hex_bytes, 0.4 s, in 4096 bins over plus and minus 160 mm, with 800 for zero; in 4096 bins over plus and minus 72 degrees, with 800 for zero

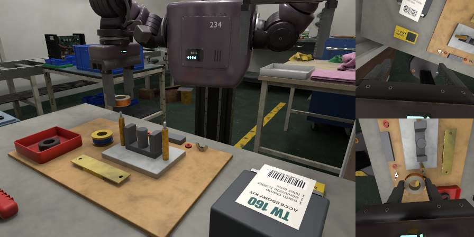R -137 156 538, 0 100 1, -54 1 -84, 48. L 179 38 430, 0 100 0, -94 0 34, 110. Base. Camera 288, 0 36 93, 100 1 0

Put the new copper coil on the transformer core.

B7D8F58AB800800800A708017F4802800800800000800800800
